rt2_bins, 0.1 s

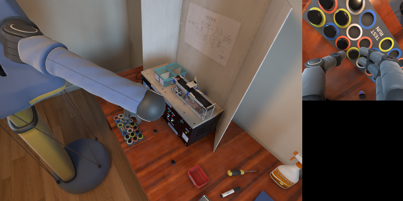R 464 -345 38, 0 1 -100, -60 80 0, 33, tips 0 -29 177, 15 26 178, -15 26 178. Base. Camera 91 -1060 1077, 43 56 -71, 80 -60 1

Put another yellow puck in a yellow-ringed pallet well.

0 128 128 132 128 128 128 201 128 128 128 128 128 128 128 128 128 128 128 128
